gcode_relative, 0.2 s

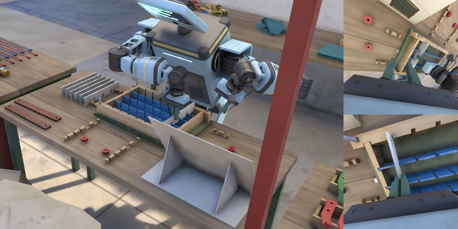R 353 131 72, 0 0 -100, -1 -100 0, 4. L 369 347 208, 0 -43 -90, 19 -88 43, 30. Base. Camera 1591 933 960, -72 -48 -51, -58 81 5

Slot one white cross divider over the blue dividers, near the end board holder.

T1 G91 G1 X0.1 Y0.1 Z-4.5 A0.0 B0.0 C0.0 S0.5
